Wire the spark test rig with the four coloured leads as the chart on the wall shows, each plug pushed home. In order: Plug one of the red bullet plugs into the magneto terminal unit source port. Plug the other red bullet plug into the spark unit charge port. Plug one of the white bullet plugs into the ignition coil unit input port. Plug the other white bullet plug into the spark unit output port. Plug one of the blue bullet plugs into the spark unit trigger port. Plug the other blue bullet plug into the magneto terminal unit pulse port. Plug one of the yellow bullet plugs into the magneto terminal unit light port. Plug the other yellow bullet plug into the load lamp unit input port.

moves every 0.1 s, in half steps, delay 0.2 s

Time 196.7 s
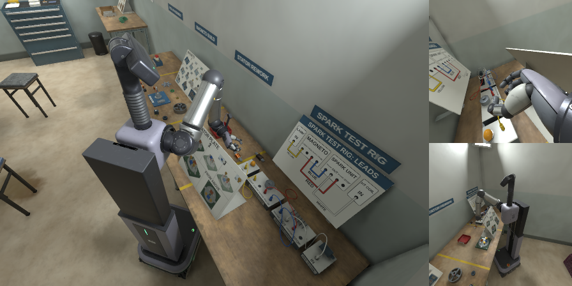C547 R540692425591537481480498402013t514521590i514557592m505537562r492534556e500608439

done
